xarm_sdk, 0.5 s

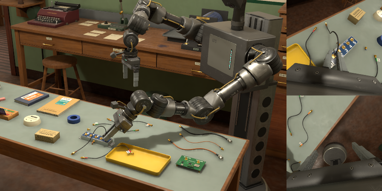R 576 -123 152, 0 0 -100, 0 -100 0, 110. L 817 163 39, 66 -19 -73, -26 -96 1, 15. Camera 1330 1506 849, -41 -82 -40, -90 45 2
right.set_servo_cartesian([576.5, -122.6, 152.0, 180.0, 0.0, 0.0])
right.set_gripper_position(850)
left.set_servo_cartesian([817.4, 163.4, 38.9, 179.4, -43.5, -14.9])
left.set_gripper_position(118)

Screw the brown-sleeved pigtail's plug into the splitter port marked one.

right.set_servo_cartesian([576.5, -123.1, 151.8, 180.0, 0.0, 0.0])
left.set_servo_cartesian([818.0, 160.8, 37.3, 179.1, -42.8, 31.9])
